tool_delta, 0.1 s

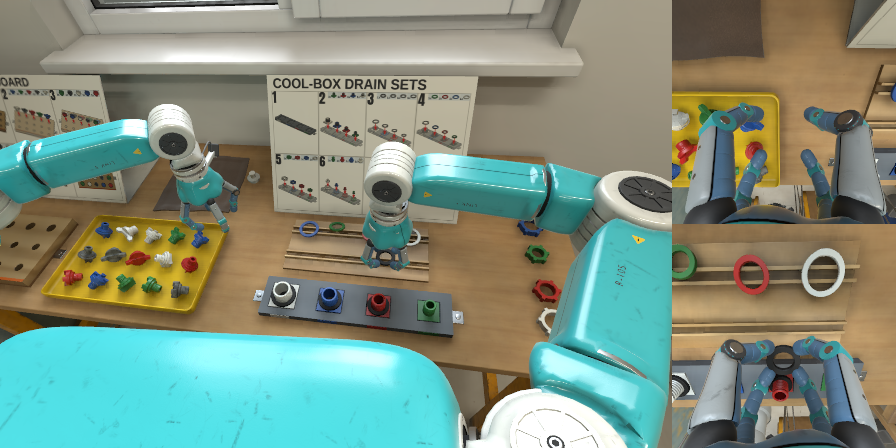R 52 565 372, 0 100 1, 58 1 -82, 32, tips 0 -23 123, 22 0 123, 0 22 123, -23 0 123. L -292 545 473, 0 100 0, 80 0 60, 61, tips 0 37 123, 37 0 123, 0 -38 123, -37 0 123. Base. Camera 630, -6 78 63, 100 8 0

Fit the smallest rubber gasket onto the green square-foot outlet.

R503554488500500499485t500505498i492500497m500492497r508500497 L500500500500500500501t500500500i500500500m500501500r500500500 B500500500
